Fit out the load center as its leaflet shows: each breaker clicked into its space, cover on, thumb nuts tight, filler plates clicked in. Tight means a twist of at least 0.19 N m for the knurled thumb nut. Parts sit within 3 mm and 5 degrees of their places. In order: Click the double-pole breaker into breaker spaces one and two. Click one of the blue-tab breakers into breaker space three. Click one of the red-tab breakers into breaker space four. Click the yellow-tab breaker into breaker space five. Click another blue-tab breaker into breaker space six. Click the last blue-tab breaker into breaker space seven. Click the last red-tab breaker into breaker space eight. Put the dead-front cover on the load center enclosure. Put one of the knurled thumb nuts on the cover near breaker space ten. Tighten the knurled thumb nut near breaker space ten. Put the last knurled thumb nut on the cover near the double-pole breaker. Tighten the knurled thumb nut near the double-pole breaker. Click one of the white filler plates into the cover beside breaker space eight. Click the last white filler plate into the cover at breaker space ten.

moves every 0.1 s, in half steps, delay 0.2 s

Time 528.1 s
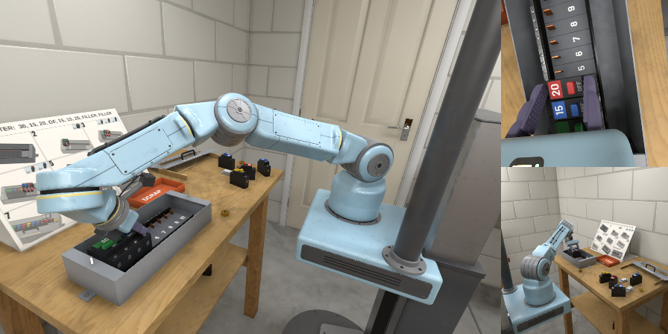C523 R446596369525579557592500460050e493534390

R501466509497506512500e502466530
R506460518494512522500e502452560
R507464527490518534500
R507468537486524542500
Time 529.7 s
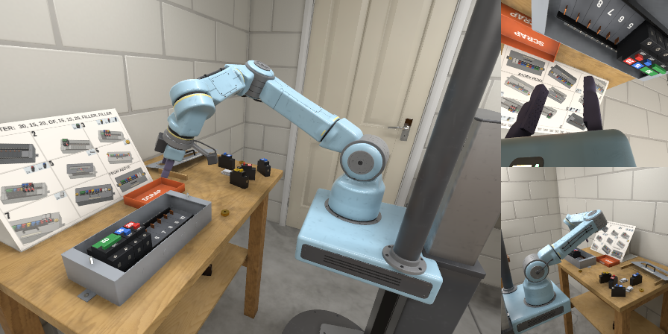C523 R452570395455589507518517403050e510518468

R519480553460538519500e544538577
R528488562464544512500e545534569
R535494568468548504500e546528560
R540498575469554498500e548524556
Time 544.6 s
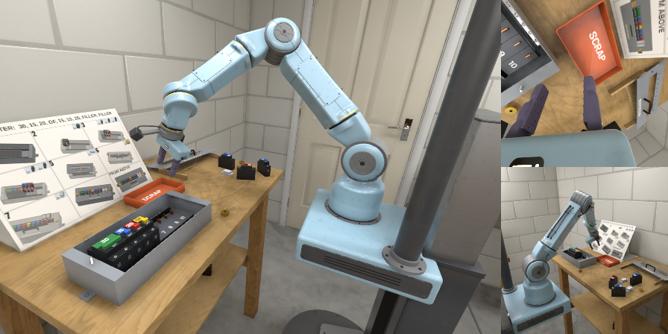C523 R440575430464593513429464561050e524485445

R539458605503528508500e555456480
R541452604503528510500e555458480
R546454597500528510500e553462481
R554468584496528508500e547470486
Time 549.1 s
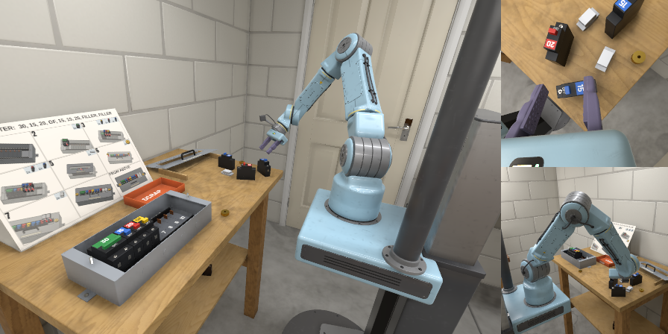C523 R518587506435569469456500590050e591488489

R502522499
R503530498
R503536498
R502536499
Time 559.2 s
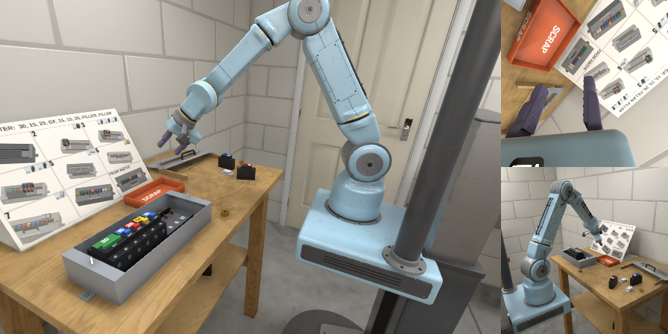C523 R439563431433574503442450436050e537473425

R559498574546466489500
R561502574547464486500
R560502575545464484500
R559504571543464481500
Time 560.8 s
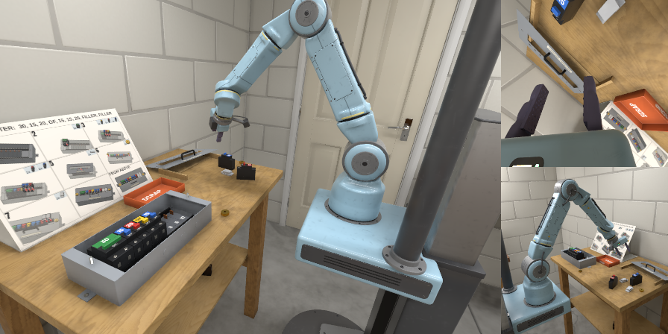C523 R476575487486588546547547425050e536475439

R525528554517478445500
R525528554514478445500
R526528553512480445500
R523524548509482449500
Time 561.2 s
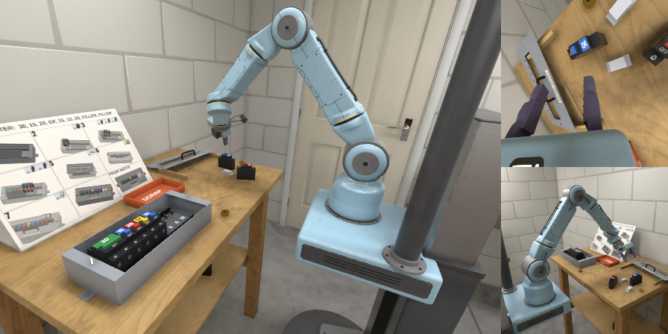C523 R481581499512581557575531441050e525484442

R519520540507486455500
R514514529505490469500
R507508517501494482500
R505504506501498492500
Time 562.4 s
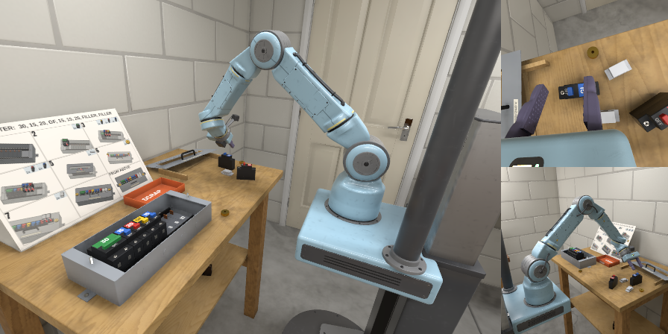C523 R486587510534567566589500454050e516494445

R500530497500504500500
R499536498500504500500
R499536498500504500500
R500532497
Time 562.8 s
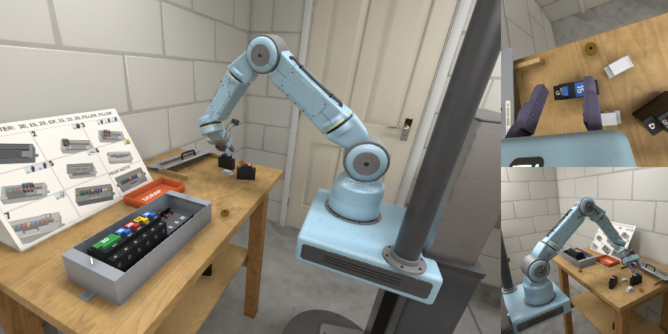C523 R486593510536567565588500452050e513497446

R499524498
R500516500
R500510500500500500460
R498504501500500500460
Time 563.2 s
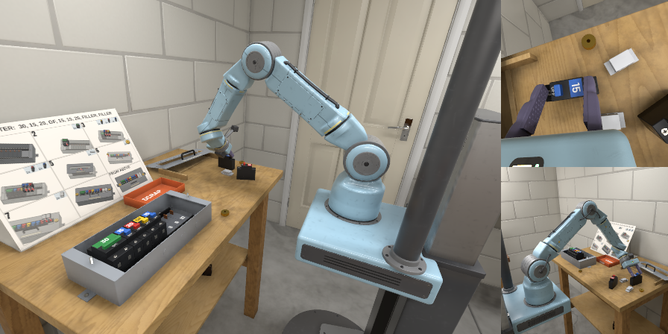C523 R486598510537567565587500451050e510501446

R497502502500500500460
R497500502500500500490
R498500501500500500490
R500500500500500500490
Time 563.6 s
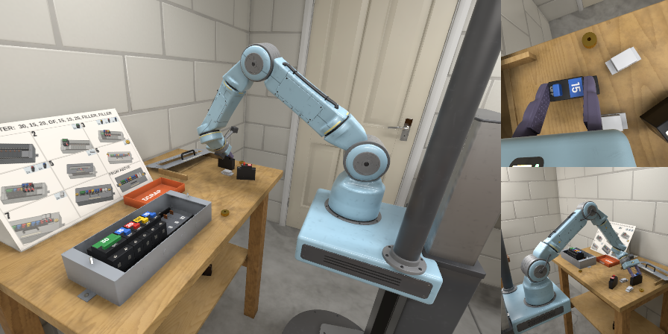C523 R486599510537567565587500451044e509502447

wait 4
R500492500
R500482500
R500464500
R500448500
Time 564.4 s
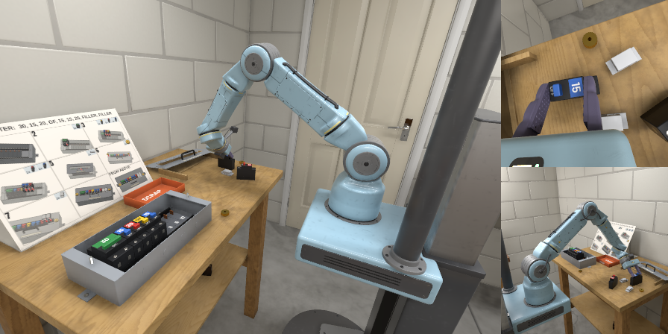C523 R486598510537567565587499451043e510501446

R500436497500502500500
R499432491500506500500
R492436476498516501500
R488448459498530501500
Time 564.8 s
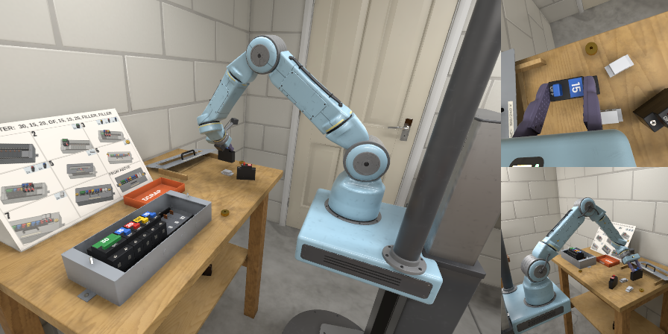C523 R486587510537567564587500450043e515493444

R484464440498544501500
R480478425498554504500
R476490416498558504500
R476496413498562501500
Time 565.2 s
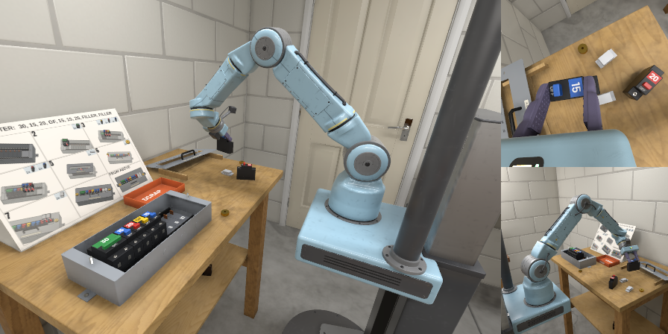C523 R483576500551569552571500430043e514494440

R476502413499562498500
R475502414500562497500
R472502411500562497500
R475502414500560500500
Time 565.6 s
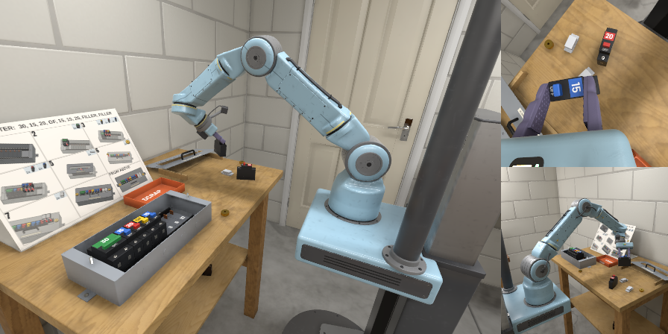C523 R478575481568570524534500406043e507501437

R474502413498562501500
R471500412498564501500
R468502412499564498500
R469502414500562497500
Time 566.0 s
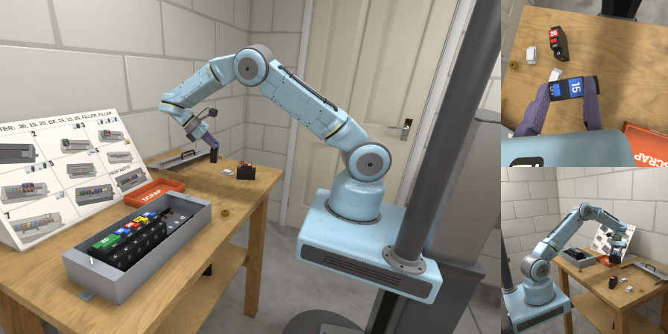C523 R473575462571570492489500401043e504506435

R469502414500562497500
R469500414502562499500
R467500415501562502500
R466500416501562502500
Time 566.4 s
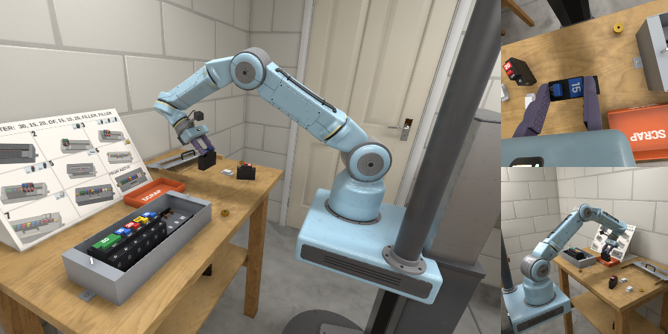C523 R466576444561569461446500416043e503506431

R465500414500564500500
R463502416499562498500
R465502419499562498500e507488428
R464502420502562499500
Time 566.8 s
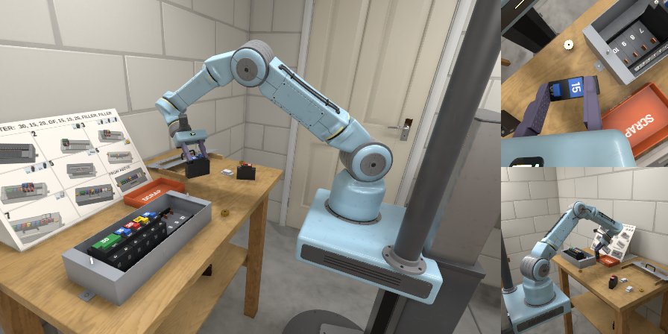C523 R459575425537570438415500448043e504502420

R464500420503562500500
R465500422500562500500
R466504426497560500500
R464508427497558500500
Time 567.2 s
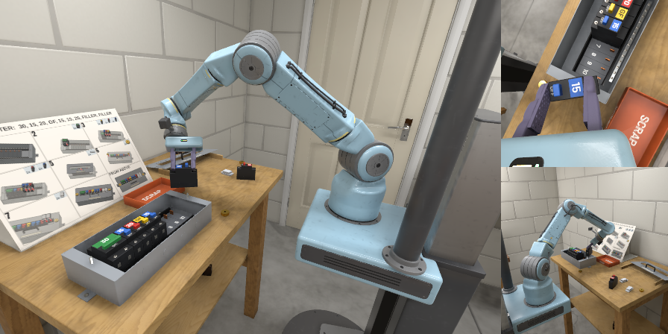C523 R451575408507570429400500490043e508499403

R470510435497552500500e520508411
R477512448496544501500
R484512467498530501500
R490510483500518500500
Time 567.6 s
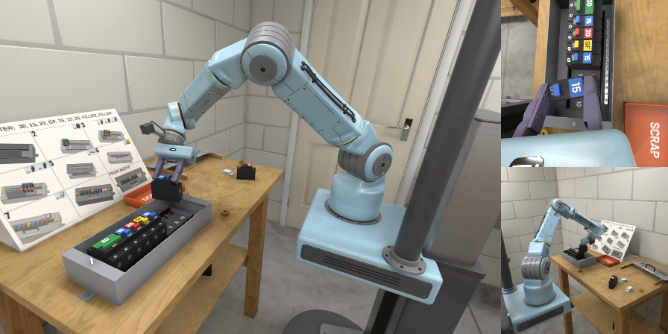C523 R444577393478568430404500530043e512500385

R496506491500510500500
hold
hold
hold
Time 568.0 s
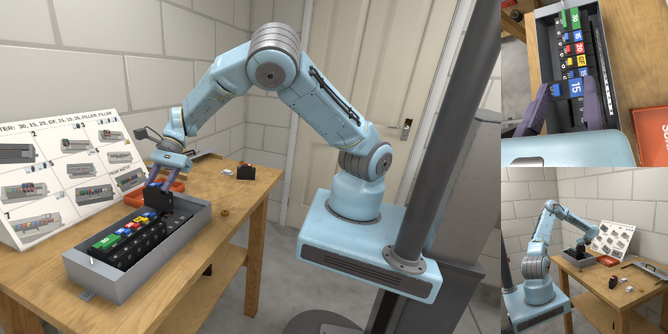C523 R442578389469567432409499541043e513501381

R500506500
R500512500
R500522500
R499530498
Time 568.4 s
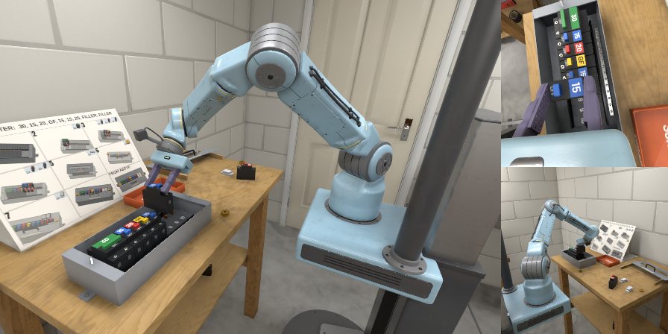C523 R442580389469567432409500541043e513502381

R499536498
R499538498
R499536498
R499530498
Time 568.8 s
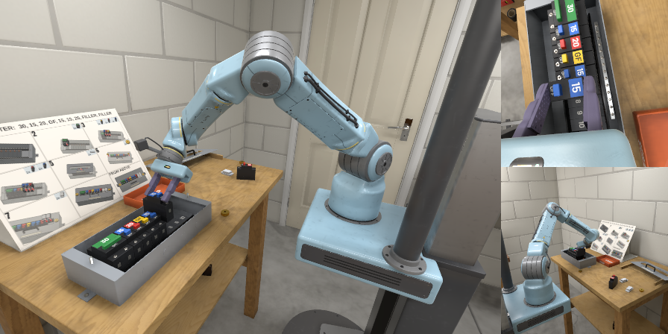C523 R442587389469567432409500541043e510506380

R502526499e489522495
R502524499
R502520499
R500518500
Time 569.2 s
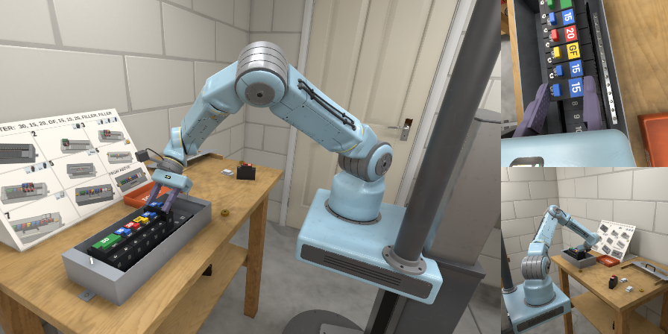C523 R442593388469567432409499541043e508511380

R500516500
R500514500
R500512500
R500514500
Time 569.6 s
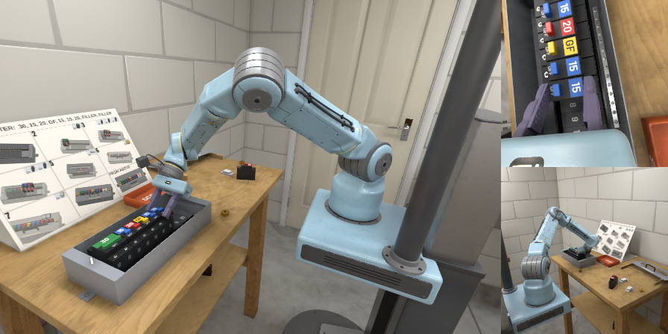C523 R442596388469567432409499541043e506512380

R500510500
R500508500
R500504500
R500502500
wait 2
R500502500499498498514
R498502501499498498507
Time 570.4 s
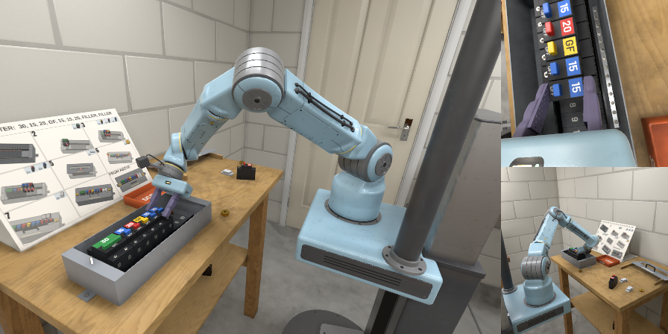C523 R442596388469567432409499541043e507512380

hold
R498500501
R498494501
R498486501503500500500
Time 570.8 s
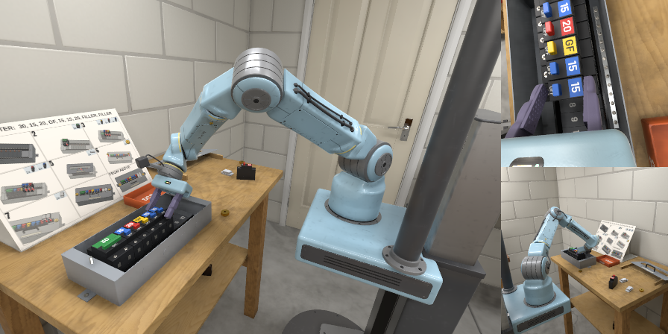C523 R442596388470567432408500540050e506512380

R502472506505502504500
R506460515511502505500
R512452533520504507500e533464481
R517446550532506514500
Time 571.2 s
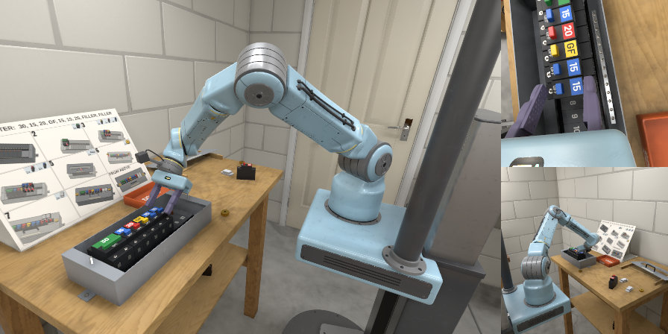C523 R442591390468569435409497541050e509508380

R524446567544508520500
R528448579551508522500
R529448583554508523500e554472455
R528446586555510522500e552482452
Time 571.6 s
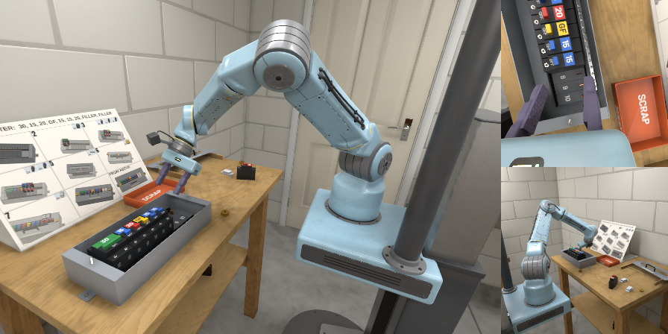C523 R447579404455580459413472541050e520499373

R531448586554508520500e545490457
R536452587550506518500e536494464
R545464589544504513500
R555478589536502506500
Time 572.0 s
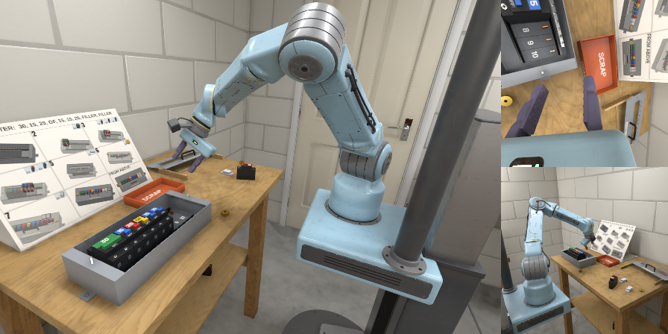C523 R454568423441581494422445529050e529496365

R566490593529500499500
R570498592524498492500
R570510592518496484500
R565520586512494479500e475486558
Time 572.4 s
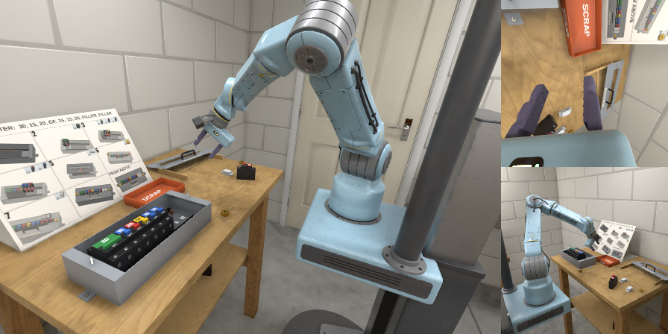C523 R467564442441580512422440515050e531491369

R561532580506492474500e464494566
R554542574499492468500e457500573
R550548572494492465500e451508578
R551550569492492461500e446520579
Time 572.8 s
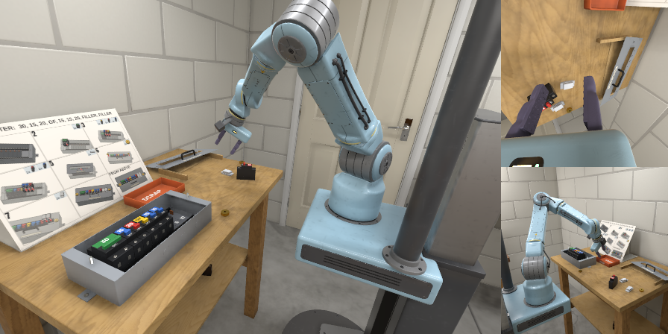C523 R480571460456589513411455508050e524489383

R550550568491492460500e443528578
R550548568491492460500e445534580
R545544561491492464500e451536573
R539538553492492471500e462536563
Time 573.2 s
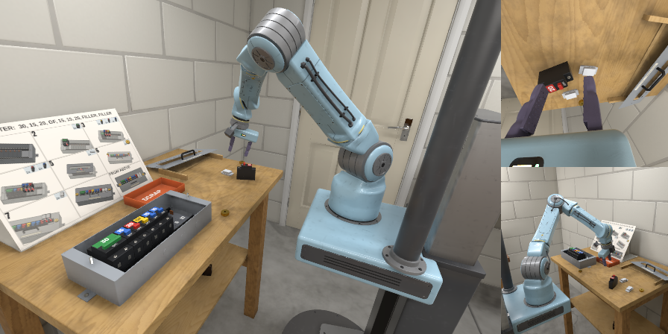C523 R491582475483598505402483504050e512495400

R527526537495494479500e473528544
R517516523498498487500
R509506509498500494500
R502502503
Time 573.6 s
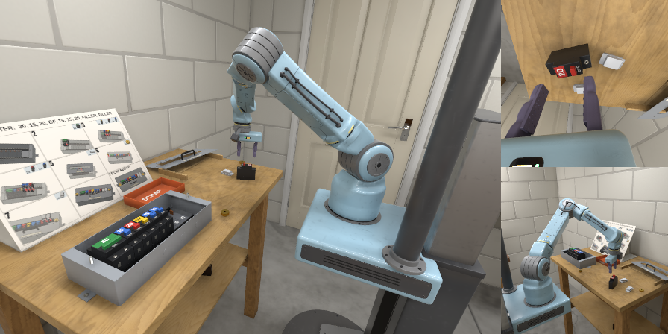C523 R497588484499600500400499500050e506500410

hold
hold
R500506500
R500512500
R498522501
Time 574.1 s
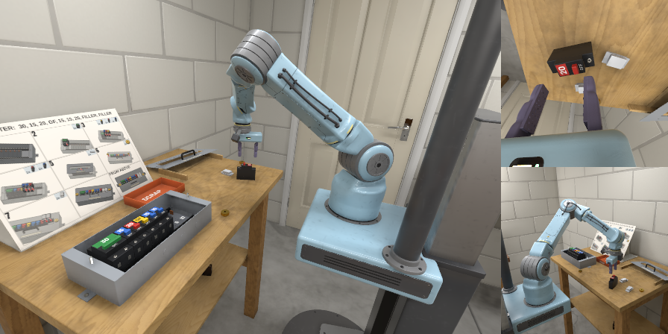C523 R497588484500600500400500500050e505501411

R498528501
R498534501
R500536500
R501532502
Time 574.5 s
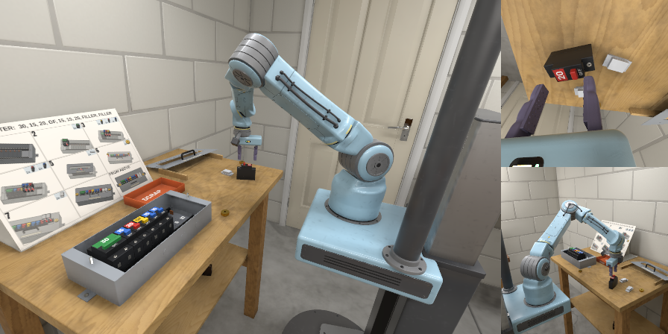C523 R497593484500600500400500500050e503504412

R501524502
R500516500
R500510500501502502460
R502504499500502500460
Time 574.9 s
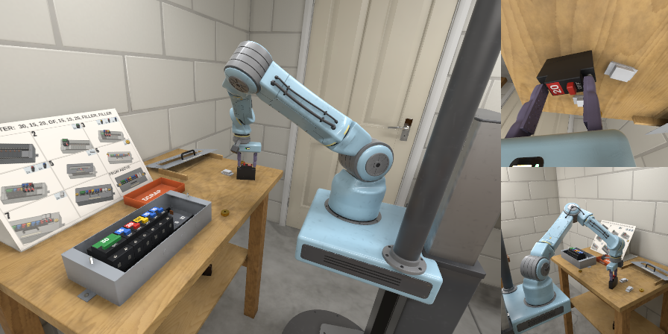C523 R497599485500600500400500500050e501507414

R504500499500500500460
R503500500500500500460
R502500499500500500490
R500500500500500500490
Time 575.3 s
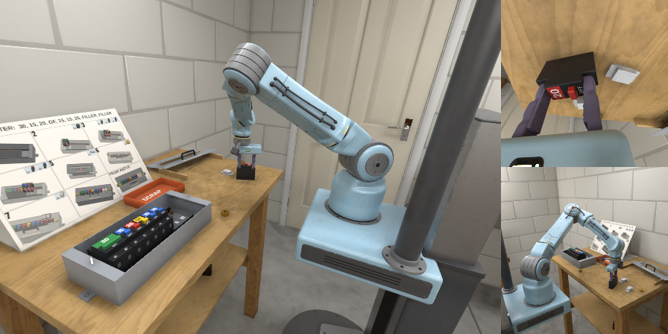C523 R498600485500600500400500501044e501507414

R500500500500500500490
hold
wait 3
R500492500
R500480500e504494492
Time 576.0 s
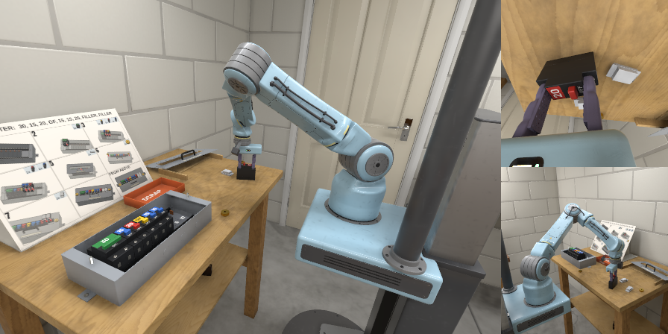C523 R498600484500600500400500501043e501507414

R500462500
R499446498
R499436496500496500500
R496432491500490500500
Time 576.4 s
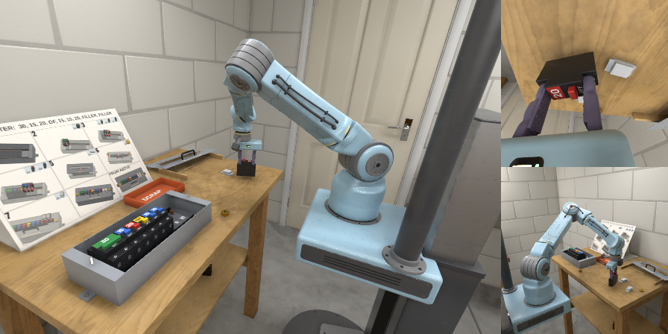C523 R498593484500600500400500501043e503503412

R488438477500480500500
R483450463500468500500e534464465
R475466446500454500500
R468480432500442500500
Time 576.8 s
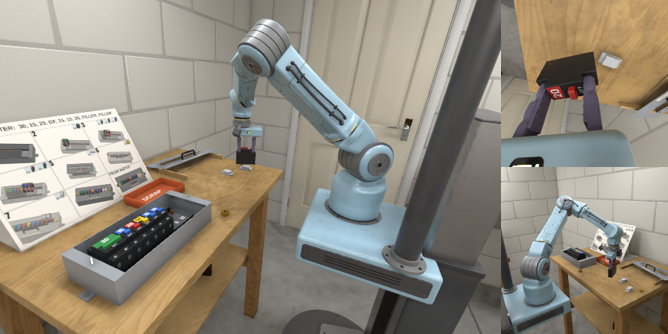C523 R496580480500600500401500486043e511494407

R466490426500438500500
R466496426499438498500
R466498426500438500500
R466500426500438500500e528484470
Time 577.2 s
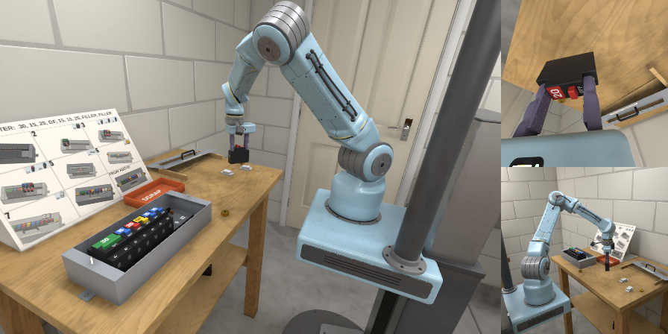C523 R489577464500600500417500445043e519487399

R467500425500438500500e524488472
R465500424500436500500e525486477
R466498426500438500500e523486483
R466498426500438500500e518490484
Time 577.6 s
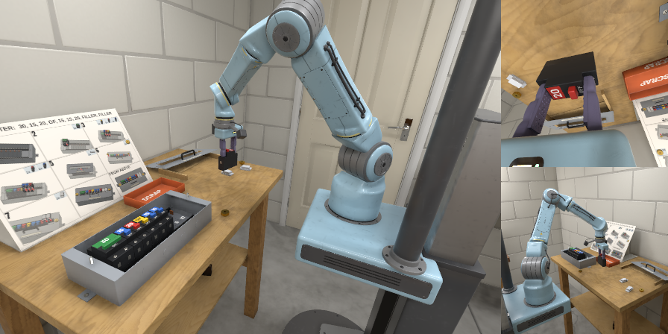C523 R481577448500600500451500413043e525484393

R466500426500436500500e517492485
R466500426498436501500e513496488
R465498429498438501500
R467500428500440500500
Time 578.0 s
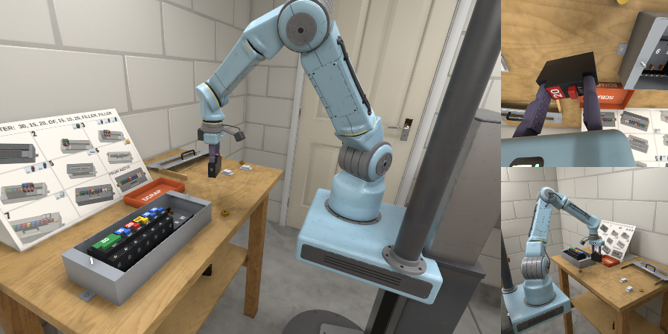C523 R474577432500600500497500400043e529482390

R466500426500438500500
R466500426500438500500
R467498428500440500500
R466500426500438500500e494508485
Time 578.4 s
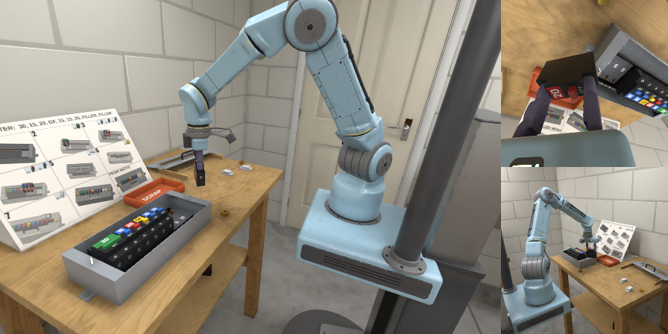C523 R466577416500600500542500409043e530482388

R467502428498438501500e491512484
R468506429498440501500
R472508438500448500500
R476510450500458500500
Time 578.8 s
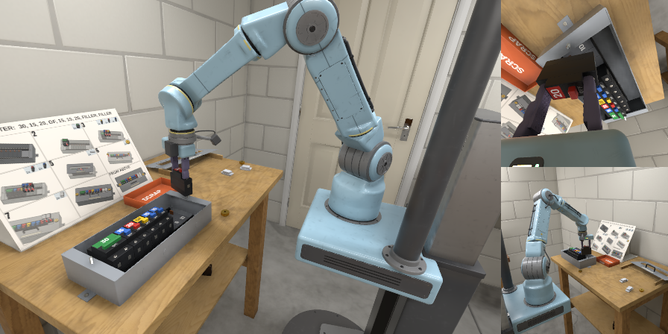C523 R459578400500600500579500438043e528485385

R482510466498470501500
R489508478498482501500
hold
hold
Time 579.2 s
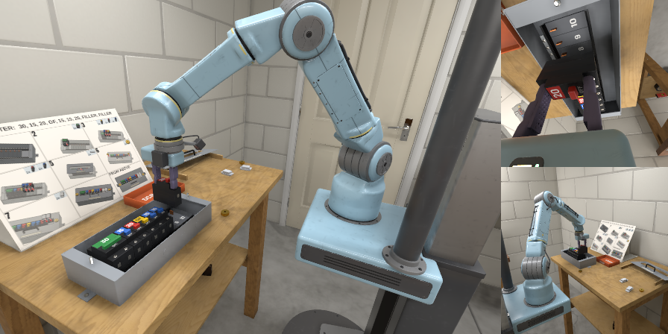C523 R456580392500600500591500459043e526487384

hold
R500504500
R499510498503500500500
R499522498
R498530497
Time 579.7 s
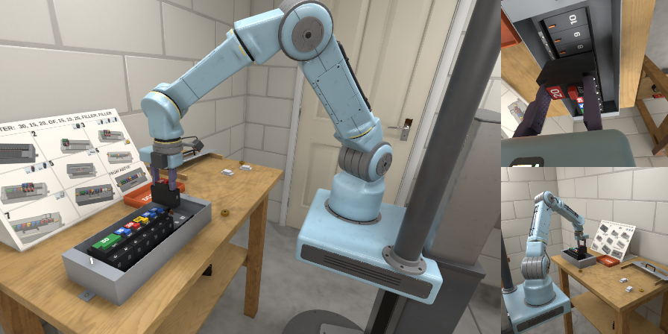C523 R455581392500600500591500459043e525488384

R499536498
R499538498
R499534498502500499500
R499532498
